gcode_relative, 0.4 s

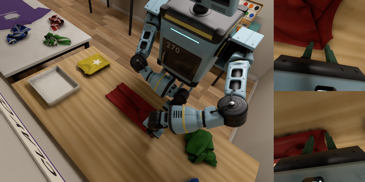R 327 165 28, 23 0 -97, 0 100 0, 36. L 466 154 28, -15 -1 -99, 0 100 -1, 36. Base. Camera 831 268 844, -51 -37 -78, -68 73 10

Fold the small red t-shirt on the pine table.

T1 G91 G1 X-0.1 Y-0.2 Z-3.5
T2 G91 G1 X0.0 Y-0.7 Z-4.4
